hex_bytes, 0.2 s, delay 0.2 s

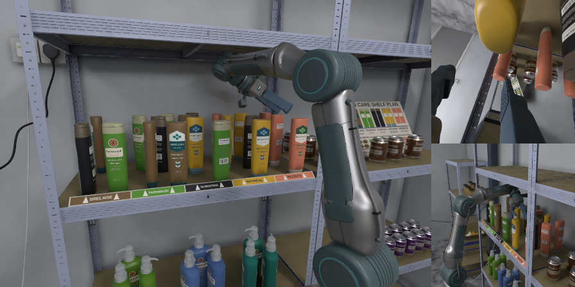R 231 65 877, 81 57 16, -20 1 98, 82. Base. Camera 1333, 0 22 98, 100 -1 0

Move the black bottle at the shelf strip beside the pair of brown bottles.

8FC7DE6946858016F815E800800800
